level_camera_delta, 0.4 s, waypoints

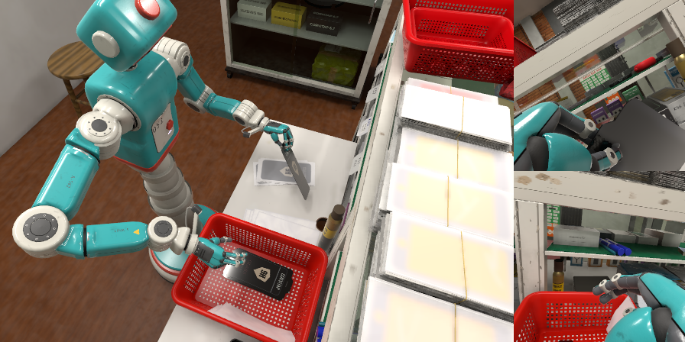R -50 669 264, 69 63 36, 60 -22 -77, 47, tips 10 3 82, 16 60 83, 4 60 82, -7 27 44, -14 26 40. L 85 711 583, 44 68 -59, -79 60 9, 0, tips 10 -25 82, 15 -32 82, 3 -31 82, -8 -29 80, -17 -30 72. Camera 876, 0 82 58, 100 0 0

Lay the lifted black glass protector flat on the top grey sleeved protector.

R500500500500500500500t500499500m500500500r500500499l500500500 L506507518531482493500t500485494i498506497m500502499r500502499l500500500
